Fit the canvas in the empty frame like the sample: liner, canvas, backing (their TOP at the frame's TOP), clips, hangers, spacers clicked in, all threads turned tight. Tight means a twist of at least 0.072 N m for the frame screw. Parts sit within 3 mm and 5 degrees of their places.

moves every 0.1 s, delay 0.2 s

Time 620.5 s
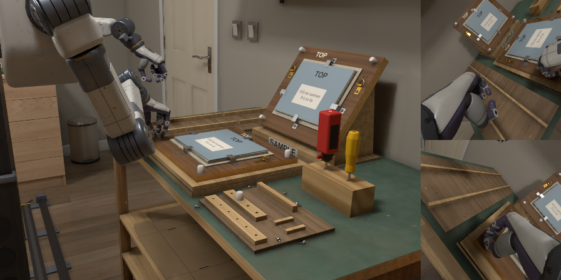C518 R455607602507600503569493572006t514536624i524555625m506560626r490543556l478542551e452582503 L448573650500600500400500499005t518467606i518439608m506457574r490460566l479461560e343519663

hold
Rt503525490i497488495m500487494
Rt500501500i500499500m500499500
Rt500498500i500502500m500502500
Rt500497500i500504500m499504500
Rt500491499i500512499m500510499r500499502l500499501
Rt501490500i499513499m500510499r500498504l501497503
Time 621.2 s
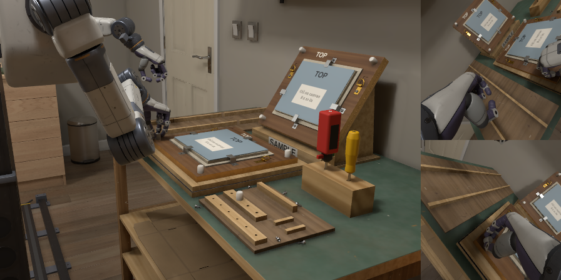C518 R455606602507600503569493572011t514533624i524557626m506562626r490543556l478542551e452582503 L448573649500600500400500499005t518467606i518439608m506457574r490460566l479461560e343519663

Rt501494500i499508499m501504499r500499503l500498505
Rt501499500i500502500m500499500r500499506
R500497500t500501500m500497500l500500502
R500491500r500499505l501500502e505498503
